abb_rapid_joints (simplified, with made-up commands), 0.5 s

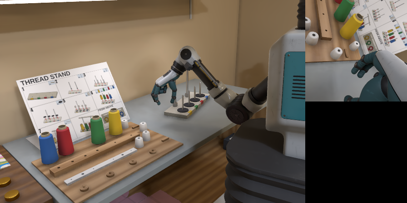R joints 35 17 106 39 -103 -20, 539 -247 114, 0 0 -100, 81 59 0, 44, tips 15 17 124, 24 76 125, 6 77 125, -10 40 66, -21 39 60. Torso joints 332. Base. Camera -22 739 523, 50 -79 -34, -85 -52 -5
MoveAbsJ [34.7,16.9,106.2,38.9,-103.4,-20.1], v10, fine, tool0;
g_MoveTo 44.2;
Set_thumb [15.1,17.1,123.9];
Set_index [23.8,75.9,124.9];
Set_middle [6.1,76.6,124.9];
Set_ring [-10.0,40.2,66.1];
Set_little [-21.4,39.4,59.9];
Set_torso [332.2];
Set_base [0.0,0.0,0.0];

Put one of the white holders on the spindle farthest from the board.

MoveAbsJ [42.8,0.5,87.5,30.0,-101.4,-40.2], v300, fine, tool0;
g_MoveTo 44.4;
Set_thumb [15.2,16.8,123.9];
Set_index [23.8,76.1,124.9];
Set_middle [6.0,76.8,125.0];
Set_ring [-10.0,40.2,66.5];
Set_little [-21.2,39.4,60.0];
Set_base [0.0,-0.1,0.0];
